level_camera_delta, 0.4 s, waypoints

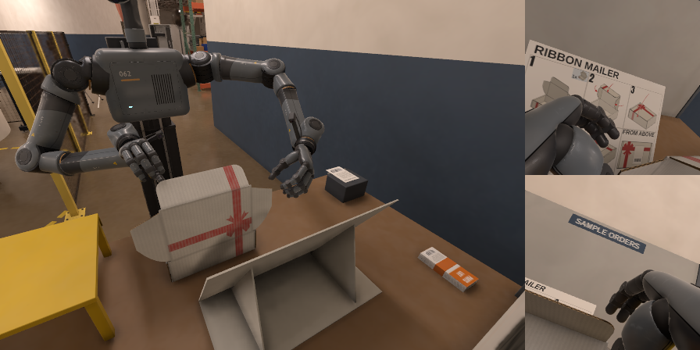R -247 295 506, 60 60 -53, 21 -76 -62, 47, tips 17 15 124, 26 78 125, 6 79 124, -15 79 121. L 54 341 562, -76 49 -42, -49 -1 87, 47, tips 17 -15 124, 26 -78 124, 6 -79 125, -15 -79 121. Base. Camera 563, 1 50 87, 100 -2 0

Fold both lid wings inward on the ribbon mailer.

R431508459550476489501t500500500i500501500m500500499r500500500 L500500500t500500500i500500500m500501500r500500500
